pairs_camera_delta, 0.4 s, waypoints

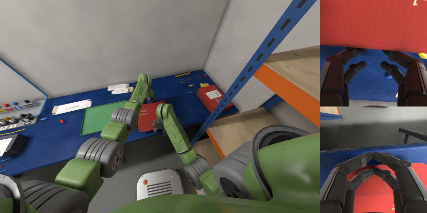R -6 160 749, -13 53 84, -96 15 -24, 0, tips 18 -8 146, 18 5 146, -18 7 145, -18 -6 144. L -93 -41 894, 2 49 87, -96 24 -11, 30, tips 18 23 146, 18 -22 147, -18 -22 146, -18 23 147. Base. Head -10 54. Camera 761, 0 -59 -81

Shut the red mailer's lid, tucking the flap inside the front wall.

R: position x=+2 y=+26 z=+12 rotation rx=+0.7 ry=+1.3 rz=+1.8 thumb thumb_x=+0 thumb_y=+3 thumb_z=-1 index index_x=+0 index_y=-3 index_z=-2 middle middle_x=+0 middle_y=-2 middle_z=-1 ring ring_x=+0 ring_y=+1 ring_z=+0 | L: position x=+15 y=+0 z=+0 rotation rx=-0.1 ry=+1.4 rz=+2.0 grip=-1 thumb thumb_x=+0 thumb_y=+0 thumb_z=+0 index index_x=+0 index_y=+0 index_z=+0 middle middle_x=+0 middle_y=-1 middle_z=+0 ring ring_x=+0 ring_y=+0 ring_z=+0 | base forward=+0 left=+0 turn_left=+0.0
